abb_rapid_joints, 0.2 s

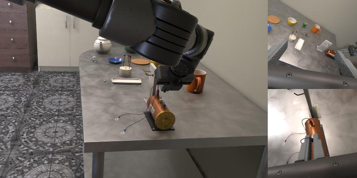R joints 69 30 -84 69 -42 10 -125, 665 -121 944, 25 66 -71, 94 -35 0, 7. L joints -13 63 47 137 -65 -6 -65, 454 423 1209, 84 -37 -40, -26 -92 30, 110. Torso joints 838. Camera 72 -834 1298, 51 78 -37, 85 -52 8
T_ROB_R: MoveAbsJ [68.7,29.8,-83.5,69.0,-41.8,10.1,-124.5], vmax, fine, tool0;
T_ROB_R: g_MoveTo 6.8;
T_ROB_L: MoveAbsJ [-12.9,62.9,47.1,136.9,-65.0,-5.9,-65.4], vmax, fine, tool0;
T_ROB_L: g_MoveTo 110.0;
Set_torso [838.5];

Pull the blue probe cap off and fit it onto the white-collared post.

T_ROB_R: MoveAbsJ [68.5,26.3,-84.2,65.3,-41.1,10.1,-124.9], vmax, fine, tool0;
T_ROB_R: g_MoveTo 0.0;
T_ROB_L: MoveAbsJ [-12.8,63.0,47.0,136.9,-65.0,-6.0,-65.3], vmax, fine, tool0;
